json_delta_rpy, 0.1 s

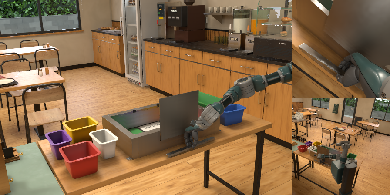R 685 24 21, 3 3 -100, 66 -75 0, 18, tips 16 33 123, 21 66 125, 4 65 125, -12 65 121, -28 63 110. Base. Camera 777 1474 756, 9 -95 -31, -100 -8 -4

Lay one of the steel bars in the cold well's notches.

{"arm": {"position": {"x": -7.1, "y": -0.5, "z": 13.5}, "grip": 0.03}}
